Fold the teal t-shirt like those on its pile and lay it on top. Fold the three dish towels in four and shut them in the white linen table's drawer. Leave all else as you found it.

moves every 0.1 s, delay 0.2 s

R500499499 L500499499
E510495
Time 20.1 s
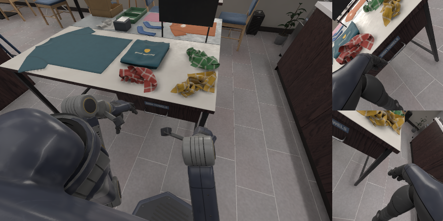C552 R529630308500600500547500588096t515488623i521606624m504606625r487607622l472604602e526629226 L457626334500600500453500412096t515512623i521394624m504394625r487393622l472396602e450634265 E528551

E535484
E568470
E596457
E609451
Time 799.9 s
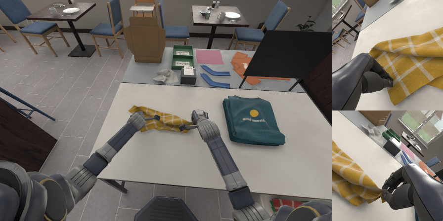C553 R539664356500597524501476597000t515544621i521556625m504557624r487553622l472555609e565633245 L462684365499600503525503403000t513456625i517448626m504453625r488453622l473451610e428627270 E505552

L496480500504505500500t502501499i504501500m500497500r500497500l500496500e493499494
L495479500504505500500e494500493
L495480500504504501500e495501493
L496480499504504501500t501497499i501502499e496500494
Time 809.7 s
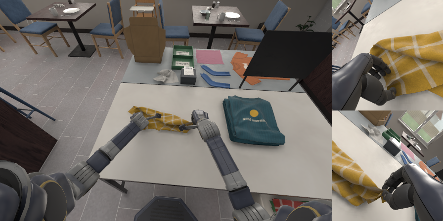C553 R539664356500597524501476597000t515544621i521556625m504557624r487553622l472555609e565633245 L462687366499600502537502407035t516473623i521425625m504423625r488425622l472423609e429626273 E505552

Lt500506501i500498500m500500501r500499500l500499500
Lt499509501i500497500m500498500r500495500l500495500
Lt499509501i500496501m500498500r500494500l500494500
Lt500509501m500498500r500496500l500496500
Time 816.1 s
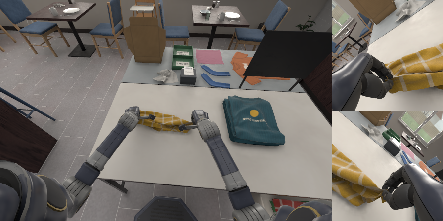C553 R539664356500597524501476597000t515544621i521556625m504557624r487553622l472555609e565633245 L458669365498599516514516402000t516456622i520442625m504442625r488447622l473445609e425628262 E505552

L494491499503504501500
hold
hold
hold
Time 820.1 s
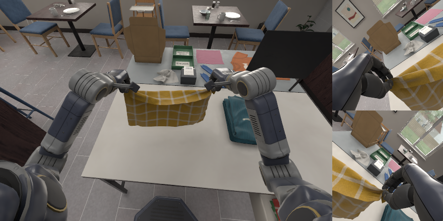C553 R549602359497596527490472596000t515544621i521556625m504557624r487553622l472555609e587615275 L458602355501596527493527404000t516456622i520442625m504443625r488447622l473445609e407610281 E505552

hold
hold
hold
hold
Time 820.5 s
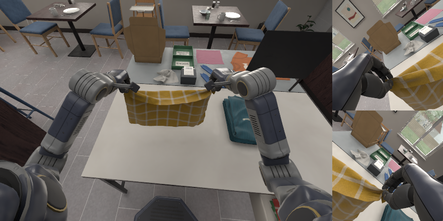C553 R549602359497596527490472596000t515544621i521556625m504557624r487553622l472555609e587615275 L458602355501596527493527404000t516456622i520442625m504443625r488447622l473445609e407611281 E505552

hold
hold
hold
hold
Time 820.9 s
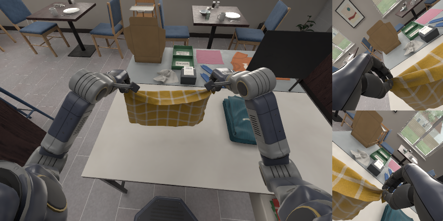C553 R549602359497596527490472596000t515544621i521556625m504557624r487553622l472555609e587615275 L458602355501596527493527404000t516456622i520442625m504443625r488447622l473445609e407611281 E505552

hold
hold
hold
hold
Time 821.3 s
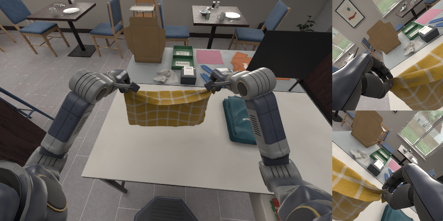C553 R549602359497596527490472596000t515544621i521556625m504557624r487553622l472555609e587615275 L458602355501596527493527404000t516456622i520442625m504443625r488447622l473445609e407611281 E505552

hold
hold
hold
hold
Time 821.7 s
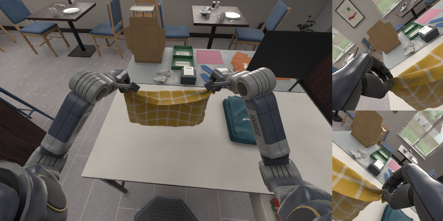C553 R549602359497596527490472596000t515544621i521556625m504557624r487553622l472555609e587615275 L458602355501596527493527404000t516456622i520442625m504443625r488447622l473445609e407611281 E505552

hold
hold
hold
hold
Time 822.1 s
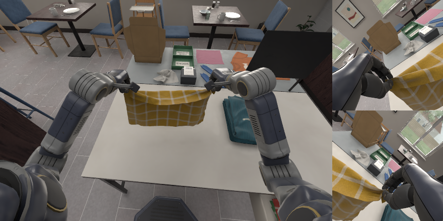C553 R549602359497596527490472596000t515544621i521556625m504557624r487553622l472555609e587615275 L458602355501596527493527404000t516456622i520442625m504443625r488447622l473445609e407611281 E505552

hold
hold
hold
hold
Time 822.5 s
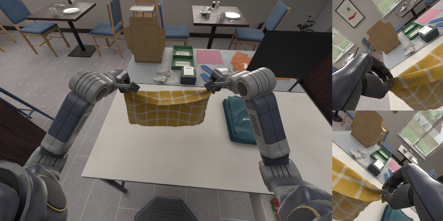C553 R549602359497596527490472596000t515544621i521556625m504557624r487553622l472555609e587615275 L458602355501596527493527404000t516456622i520442625m504443625r488447622l473445609e407611281 E505552

hold
hold
R501504499 L499504499
R502510499499500500500 L498510499499500500500
R503515499497500500500 L498516499498500500500
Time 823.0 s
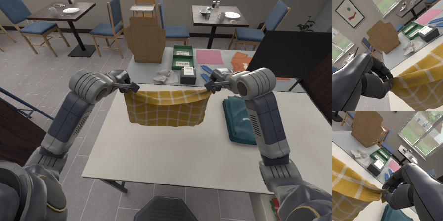C553 R549602359497596527490472596000t515544621i521556625m504557624r487553622l472555609e587615275 L458602355501596527493527404000t516456622i520442625m504443625r488447622l473445609e407611281 E505552

R504519499497500500500e501505492 L497519499497500500500
R503521499497500500500 L497520499497500500500
R503520500497500499500 L498520499497500500500
R501519501497500499500 L498519501497500500500
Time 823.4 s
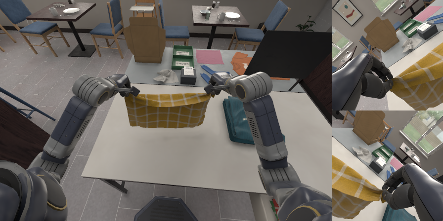C553 R550609359497597524490476596000t515544621i521556625m504557624r487553622l472555609e587617272 L457608355502597524493525403000t516456622i520442625m504443625r488447622l473445609e408614277 E505552

R501518503498500500500 L498518503497500501500
R500517507498500500500 L499517507498500501500
R500517512498500500500 L500517511498500500500
R499516514498500500500 L501516514498500500500e500498504
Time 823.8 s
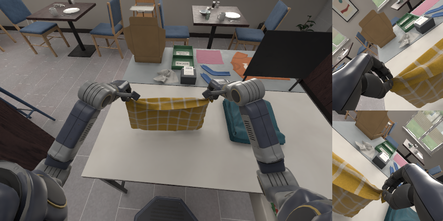C553 R551617360498598520490480597000t515544621i521556625m504557624r487553622l472555609e585619269 L456617356501598520493520402000t516456622i520442625m504443625r488447622l473445609e410617273 E505552

R499515514 L500515514e499497505
R500514513 L499514513499500500500
R500514513500500500500 L499514513
R500513514499500500500 L500513515
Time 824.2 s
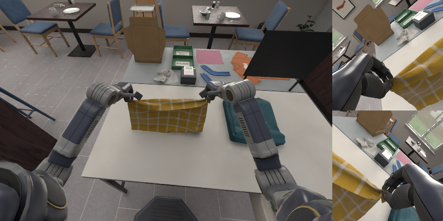C553 R550625366498599517490483598000t515544621i521556625m504557624r487553622l472555609e584619271 L456625362501599517493517402000t516456622i520442625m504443625r488447622l473445609e410617274 E505552

R500512515 L500513515500500500500
R499512516 L500512516
R499512516500500500500 L500512516499500500500
R500512516 L499512516
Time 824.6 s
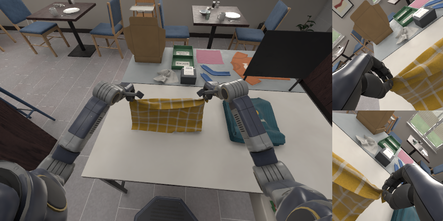C553 R550631372498599515490484598000t515544621i521556625m504557624r487553622l472555609e583618274 L456631369501599516493516402000t516456622i520442625m504443625r488447622l473445609e412617276 E505552

R500512516500500500500 L499512516
R500512516 L500512516500500500500
R500512516499500500500 L499512515
R500512516e499490513 L499512515500500500500
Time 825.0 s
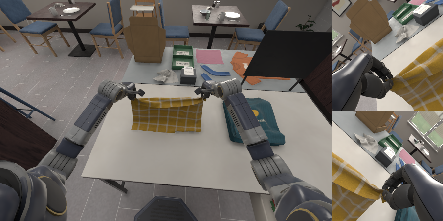C553 R550637380498599515490485598000t515544621i521556625m504557624r487553622l472555609e582616278 L456637376501599514493514401000t516456622i520442625m504443625r488447622l473445609e413615280 E505552

R500512515 L500512516
R500512515500500499500 L500512516500500500500
R499512515 L500512515499500500500e503491513
R499512516500500500500 L499512515e503491514
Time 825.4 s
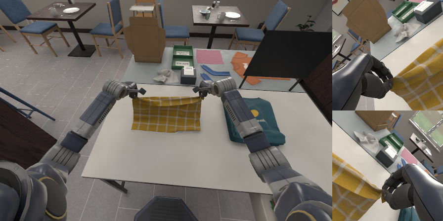C553 R550643387498599513490487599000t515544621i521556625m504557624r487553622l472555609e581612283 L455643384501599514493514401000t516456622i520442625m504443625r488447622l473445609e415613284 E505552

R500512516 L499512515
R500512515500500500500 L500512515500500500500
R499511515 L500511516
R500512515499500500500 L500512516499500500500
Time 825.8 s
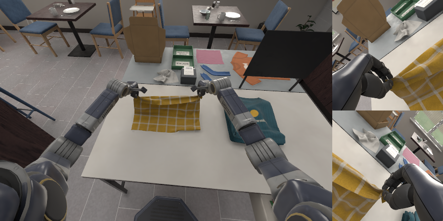C553 R549649395499599512489487599000t515544621i521556625m504557624r487553622l472555609e578608288 L455649391501599512493512401000t516456622i520442625m504443625r488447622l473445609e416610289 E505552

R500512516 L499512516
R499512516 L500512515
R499511515500500500500 L500511515
R500508512 L500508512500500500500
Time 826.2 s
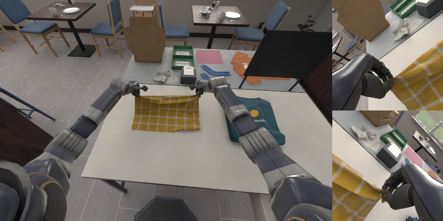C553 R549655402499599511489489599000t515544621i521556625m504557624r487553622l472555609e573603295 L455655399501599511493511401000t516456622i520442625m504443625r488447622l473445609e420607295 E505552

R500505507 L499505508
R500502502500501500500 L500502503
hold
hold
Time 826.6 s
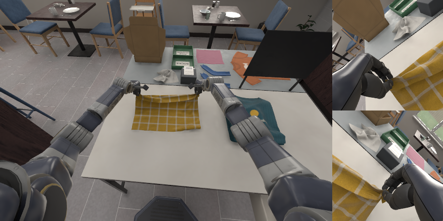C553 R549659408499599511489489599000t515544621i521556625m504557624r487553622l472555609e566596301 L455659404501599510493510401000t516456622i520442625m504443625r488447622l473445609e424604299 E505552

L500499498
hold
hold
R500499497
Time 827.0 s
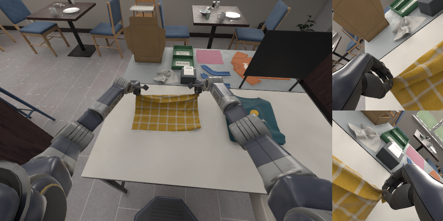C553 R549659409499599510490490599000t515544621i521556625m504557624r487553622l472555609e565596302 L455659405501599511493511401000t516456622i520442625m504443625r488447622l473445609e424604300 E505552

R500498496
hold
hold
R501499497
hold
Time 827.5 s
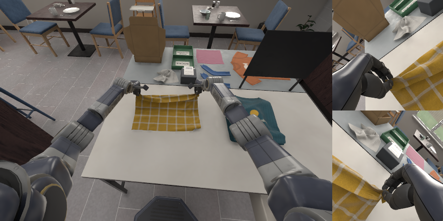C553 R549659409499599510490489599000t515544621i521556625m504557624r487553622l472555609e565596301 L455659405501599511493511401000t516456622i520442625m504443625r488447622l473445609e424604300 E505552

hold
R500498497
Re502503501 Le500501504
Re503508501 Le498505504
Re503510501 Le498508504
Re504511501 L500497499e499509504
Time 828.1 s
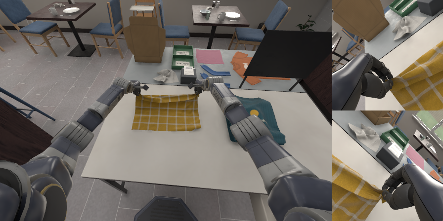C553 R549658408499599510490489599000t515544621i521556625m504557624r487553622l472555609e566596301 L455659405501599511493511401000t516456622i520442625m504443625r488447622l473445609e424604300 E505552

R500497498e504513501 Le498511504
Re504514502 Le498512504
Re503514502 Le498512504
Re503513502 Le498512505
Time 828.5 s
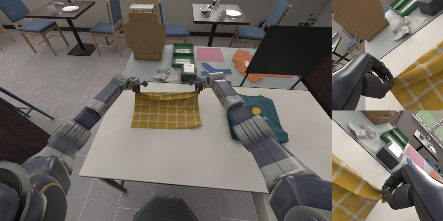C553 R549653408499599510490490599000t515544621i521556625m504557624r487553622l472555609e569597300 L454653405501599511493511401000t516456622i520442625m504443625r488447622l473445609e422604300 E505552

Re503513503 Le499512505
Re502513503 Le499512505
Re502513503 Le499511505
Re502512504 Le499511505
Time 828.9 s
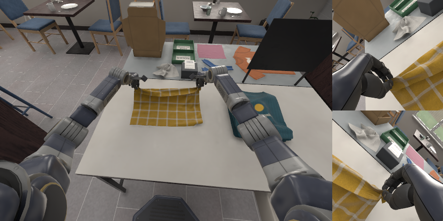C553 R549644408499599510490490599000t515544621i521556625m504557624r487553622l472555609e571595300 L455644405501599511493511401000t516456622i520442625m504443625r488447622l473445609e420600301 E505552

Re501512504 Le499511505
Re501512504 L501499498e499511506
R501500499e501512504 Le500511506
Re500509504 Le500509505
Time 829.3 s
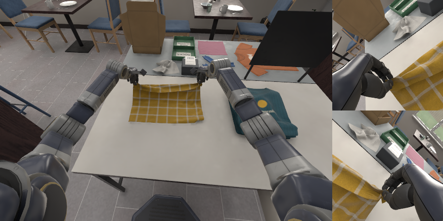C553 R549635408499599510490490599000t515544621i521556625m504557624r487553622l472555609e573593301 L454635405501599511493511401000t516456622i520442625m504443625r488447622l473445609e419598302 E505552

Re500506503 L500499499e501505505
Re499503503 L500500499e502503504
Le502502503
hold
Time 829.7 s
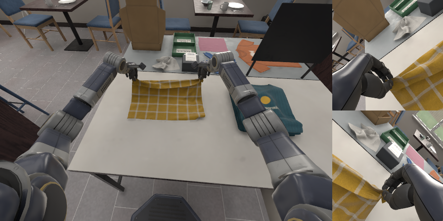C553 R549628408499599510490489599000t515544621i521556625m504557624r487553622l472555609e574591302 L454628405501599511493511401000t516456622i520442625m504443625r488447622l473445609e418595304 E505552

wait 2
R500500498
hold
R500500500 L500500499
R500500503501500500500 L500500500
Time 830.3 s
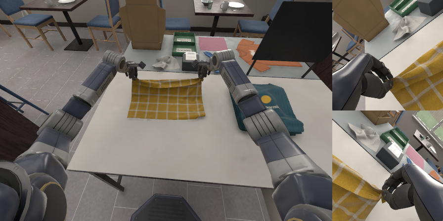C553 R549627408499599510490490599000t515544621i521556625m504557624r487553622l472555609e574590302 L455627405501599511493511401000t516456622i520442625m504443625r488447622l473445609e418594304 E505552

R499499506502500500500 L500501500501500500500
R500500509502500500500 L500501501502500500500
R500500510502499500500 L500502502502500500500
R500499511503499500500 L500502502503500500500
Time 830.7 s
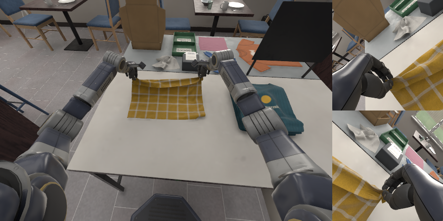C553 R549627411499599512490488599000t515544621i521556625m504557624r487553622l472555609e573589303 L454628405501599512493512401000t516456622i520442625m504443625r488447622l473445609e418595304 E505552

R500500511503500500500 L500502501
R500500511503500500500 L500502501502499500500
R499500508502500500500 L500501501502499500500
R500499505 L500501500502500500500
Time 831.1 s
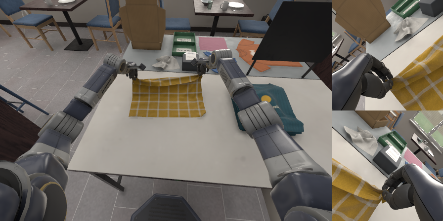C553 R549627417498599515489485598000t515544621i521556625m504557624r487553622l472555609e569585306 L454629407501599515493515401000t516456622i520442625m504443625r488447622l473445609e418596303 E505552

R500499502501500500500 L500500500
hold
hold
hold
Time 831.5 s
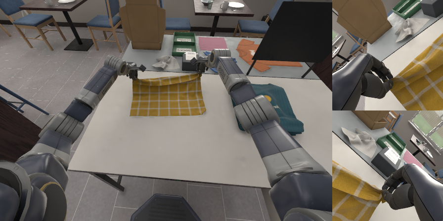C553 R548628420498599517489483598000t515544621i521556625m504557624r487553622l472555609e565582308 L454629408501599517493517402000t516456622i520442625m504443625r488447622l473445609e418596303 E505552

R501499498
hold
hold
hold
hold
